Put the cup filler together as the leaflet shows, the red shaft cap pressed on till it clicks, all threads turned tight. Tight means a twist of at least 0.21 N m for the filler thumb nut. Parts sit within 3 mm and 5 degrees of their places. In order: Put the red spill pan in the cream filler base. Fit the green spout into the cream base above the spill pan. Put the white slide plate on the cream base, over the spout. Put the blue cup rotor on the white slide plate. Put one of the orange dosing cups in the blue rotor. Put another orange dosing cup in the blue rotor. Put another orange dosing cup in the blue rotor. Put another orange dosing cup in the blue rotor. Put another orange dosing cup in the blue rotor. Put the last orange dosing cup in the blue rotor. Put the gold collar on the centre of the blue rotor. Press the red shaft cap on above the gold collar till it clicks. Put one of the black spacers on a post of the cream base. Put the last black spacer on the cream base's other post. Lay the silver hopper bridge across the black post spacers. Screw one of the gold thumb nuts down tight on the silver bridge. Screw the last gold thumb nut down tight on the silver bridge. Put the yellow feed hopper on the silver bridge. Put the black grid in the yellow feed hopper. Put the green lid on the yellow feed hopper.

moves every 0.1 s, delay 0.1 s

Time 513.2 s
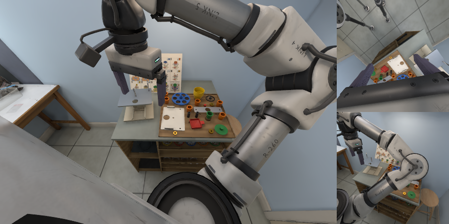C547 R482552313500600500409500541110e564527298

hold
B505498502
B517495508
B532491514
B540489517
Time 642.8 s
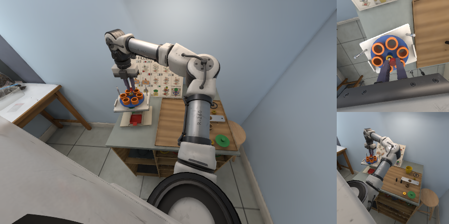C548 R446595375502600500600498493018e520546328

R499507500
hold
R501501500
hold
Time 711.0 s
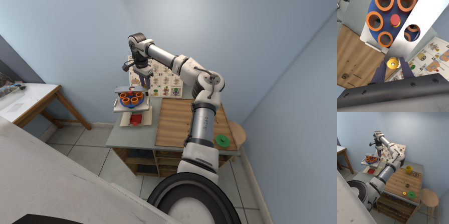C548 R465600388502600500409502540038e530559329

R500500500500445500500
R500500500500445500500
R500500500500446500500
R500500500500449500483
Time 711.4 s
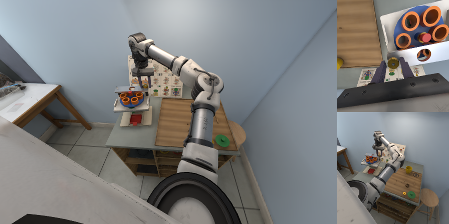C548 R465600388502600500404501472038e530561330

R500500500500467500500
R500500500500486500500
hold
hold
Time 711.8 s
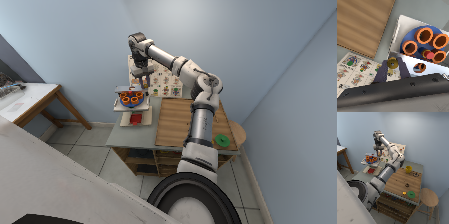C548 R465600388501600500417501444028e530561330

hold
R501500500500500500490
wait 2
R501500500500523500500
R501500500500545500500
R501500500500555500500e501487497
R501500500500556500500
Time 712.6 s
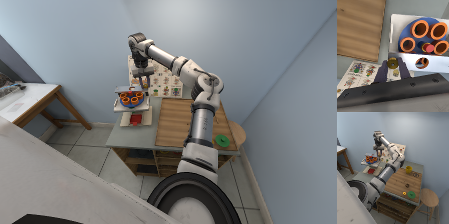C548 R465600388501600500400501491028e531559329

R501500500500556500500
R501500500500555499500
R501500500500555499500
R501500500500556500500
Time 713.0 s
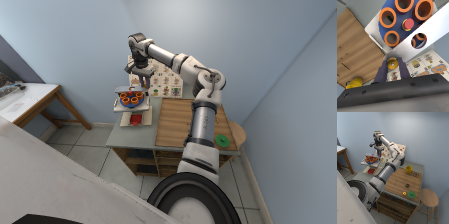C548 R465600388501600500425501566028e530556328

R501500500500556500500
R501500500500555499500
R501500500500555499500
R501500500500555500500
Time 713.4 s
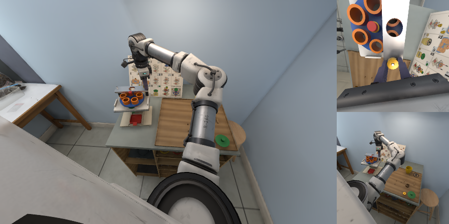C548 R465600388502600500486500599028e530553328

R501500500500555500500
R501500500500555499500e499496499
R501500500500555499500
R501500500500555499500
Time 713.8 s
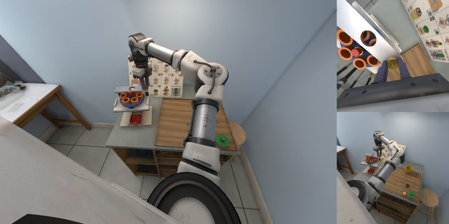C548 R465600388501600500562499579028e530551327

R501500500501555499500
R501500500501555499500
R501501500500554499500
R501501500500554499500
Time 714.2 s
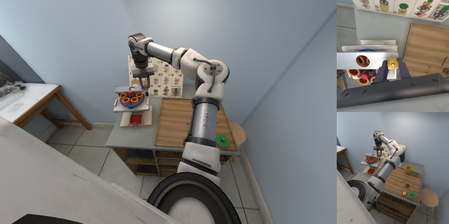C548 R465601388501600500600499500028e530547326

R501501500500555499500e498495498
R501501500500555499500
R501501500500555499500e500503501
R501501500500555499500
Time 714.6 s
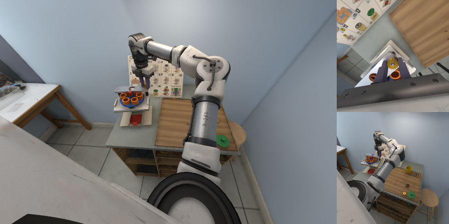C548 R465600388501600500569499428028e529546325

R501501500500555499500e499499500
R501501500500554499500
R501501500500554500500
R501501500500551500510
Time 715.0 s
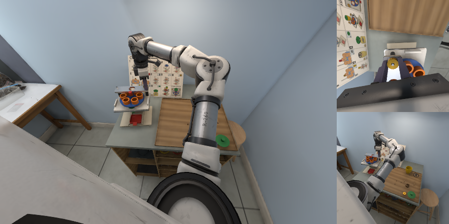C548 R465600388501600500496500400028e529544325

R501501500500534499509
R501501500500514499500
R500500500500503500500
hold
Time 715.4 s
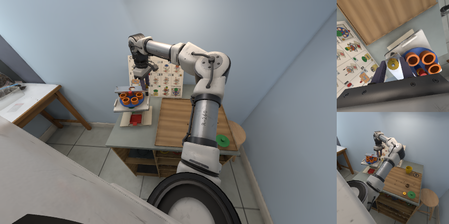C548 R465601388502600500466500406037e528542324

hold
hold
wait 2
R500500500500478500500
R500500500500455500500
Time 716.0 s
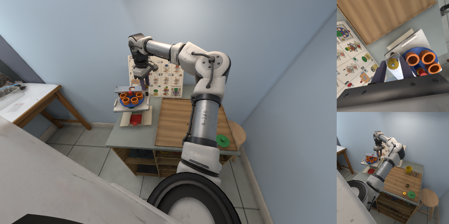C548 R465600388502600500487500401037e528543324

R500500500500446500500
R500500500500446500500
R500500500499445500500
R500501500499445500500
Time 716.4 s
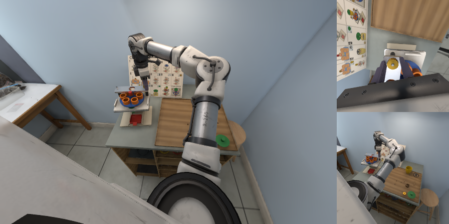C548 R465601388502600499562498422037e529547326

R500501500500446500500
R500500500500446500500
R500500500500445500500
R499499500500445500500
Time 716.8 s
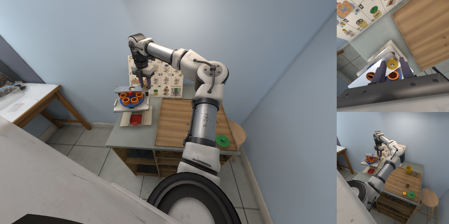C548 R465601388502600500598498481037e530551327

R500500500500445500500
R500500500500445500500
R500500500499446500500
R500500500499446500500
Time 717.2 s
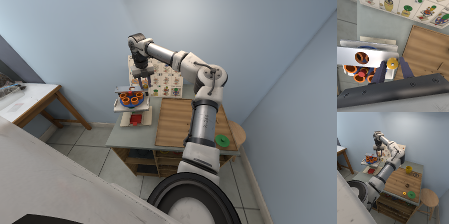C548 R465601388502600500582498557037e530554328

R500500500500445500500
R500500500500445500500
R500500500500446500500
R500500500499446500500
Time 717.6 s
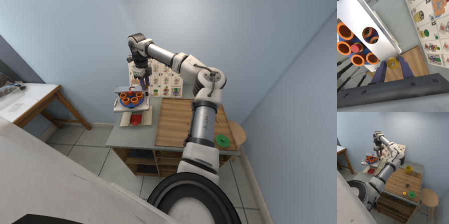C548 R465600388502600500515500599037e530556328

R501500500499445500500
R500500500500445500500
R500500500500446501500
R500500500499446500500
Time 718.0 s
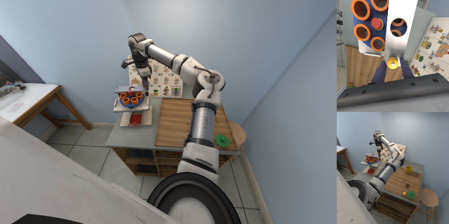C548 R465600388501600500440501580037e531558329

R500500501500445500500
R499500500500445500500
R500500500500445500500
R500500500500445500500
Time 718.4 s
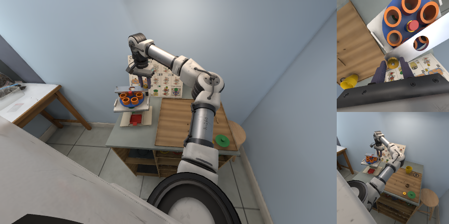C548 R465600388501600500400501501037e530560329

R500501500500446500500
R500500500499449500483
R500500500499467500500
R500500500500486500500
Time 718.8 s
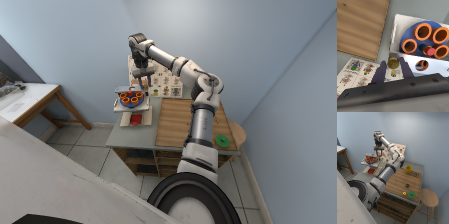C548 R465601388501600499416501446037e530561330

hold
hold
hold
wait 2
R501500500500522499500
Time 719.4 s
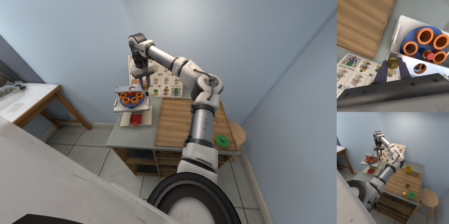C548 R465601388501600500417501444028e530561330

R501500500500545499500
R501500500500554499500
R501500501501554499500
R501500501501555499500
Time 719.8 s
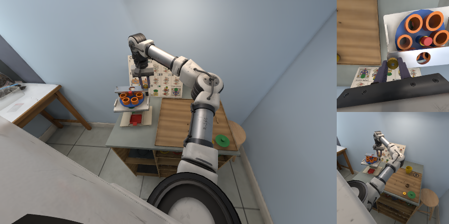C548 R465601388501600499400501501028e530560329

R501500501501555500500e499499501
R501500500500555500500
R501500500500555500500
R501500500500554500500
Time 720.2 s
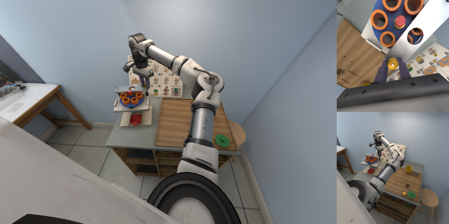C548 R465601388501600500439501579028e530559329

R501500500500554499500
R501500500500555499500
R501500500500555499500
R501500500501554500500
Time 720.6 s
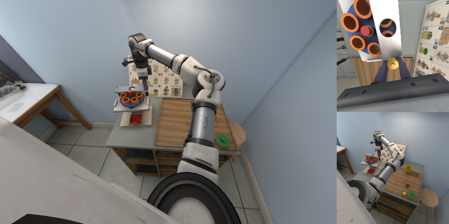C548 R465601388501600500513500599028e530556329

R501500500501554500500
R501500500500555499500
R501500500500555499500
R501500500500554499500
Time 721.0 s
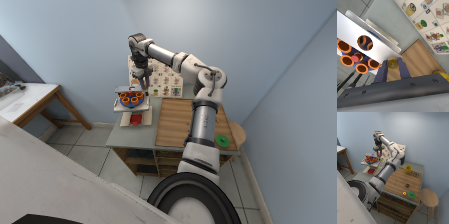C548 R465601388501600500574499567028e530554328

R501500500500552500500
R501500500500541500500
R501500500500529499500
R501500500500522499500
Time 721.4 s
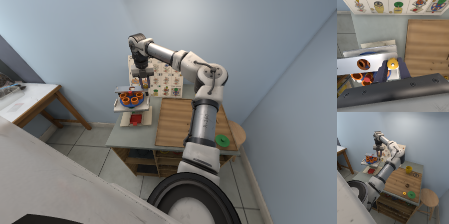C548 R465601388501600500600499503028e530551327

R501500500500520499500
R501500500500520499500
R501500500500520500500e500499500
R501500500500520500500
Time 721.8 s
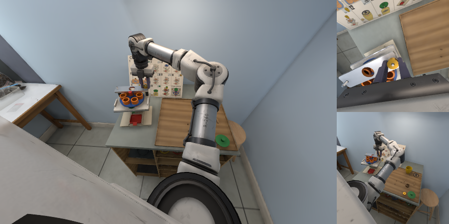C548 R465601388501600500596499473028e530550327

R501500500500520499500
R501500500500520499500
R501500500501520500500
R501500500501520500490
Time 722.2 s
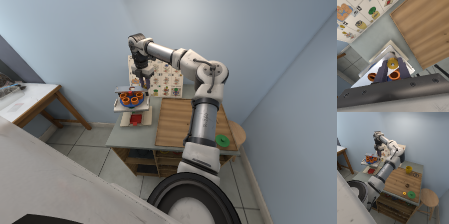C548 R465601388501600500586499449028e530549326

R501500500500519500500
R501500500500515500500
R501500500500510499500
R500500500500495500500
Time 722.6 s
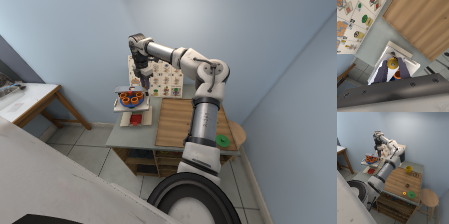C548 R465601388502600500572499430028e530548326

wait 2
R500500500500499500500
hold
R500500499500500500500
R500500499500502500500
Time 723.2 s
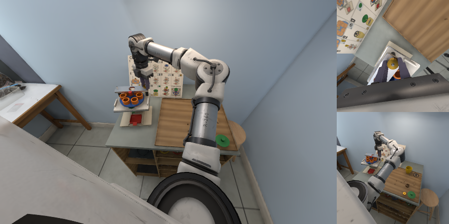C548 R465601388501600500576499434027e530548326

R500500499500503500500
R500500500500503500500
R500500500500503500500
hold
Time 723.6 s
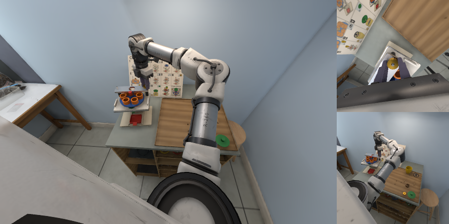C548 R465601388501600500574499433027e530548326

hold
hold
R500500500500501500510
R500500500500501500509
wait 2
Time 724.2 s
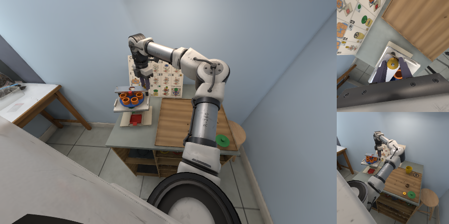C548 R465601388501600500573499432037e530548326

R500495500
R500486500
R505480496500497500500
R515481489500490500500
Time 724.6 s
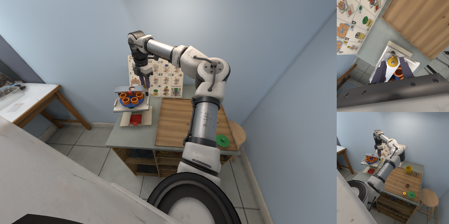C548 R466595386501600500575499434036e530546325

R526488482500485500500
R532497478500483500500
R534504476499482500500
R535509476499481500500
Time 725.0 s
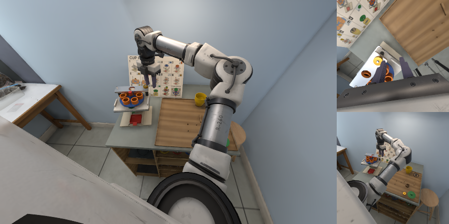C548 R480594377501600500590499456036e544544318

R535511476500482500506
R534512476500482500500
R534513476499482500500
R534514476499482500500
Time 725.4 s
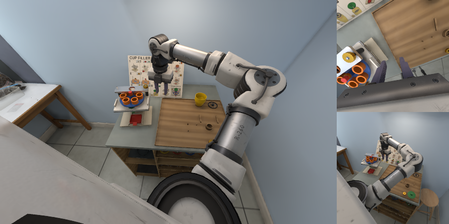C548 R493599368501600500598499478042e560547309

R534514477499482500500
R533514477500482500500
R533515477500482500500
R533516477500482500500
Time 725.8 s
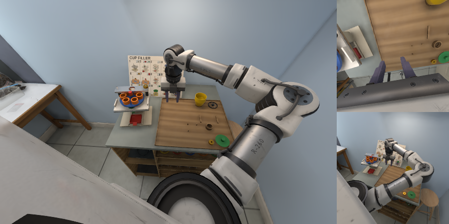C548 R507605358500600500600500505042e574552297

R533517477499482500500
R533517477500482499500
R533517477500482499500
R532517477500482500500e521520466
